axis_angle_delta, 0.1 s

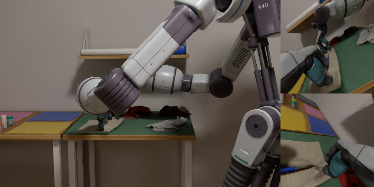R 782 -4 790, 0 -1 -100, 100 -5 0, 26, tips 22 36 153, 30 80 154, 6 84 154. L 654 186 794, 22 -27 -94, -60 72 -35, 44, tips 21 -26 153, 30 -90 155, 6 -91 155. Base. Camera -784 1398 1202, 69 -71 -14, -72 -70 -1

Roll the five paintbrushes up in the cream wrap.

right position: 0.0 0.0 -0.7; rotation: 0.10 -0.99 -0.11 0.1; gripper: 3.0; thumb: 0.0 -0.4 0.0; index: 0.0 0.4 0.0; middle: 0.0 0.0 0.0
left position: 0.0 0.0 0.0; thumb: 0.0 0.0 -0.1; index: 0.0 0.0 0.0; middle: 0.0 0.0 0.0
base: 0.0 0.0 0.0
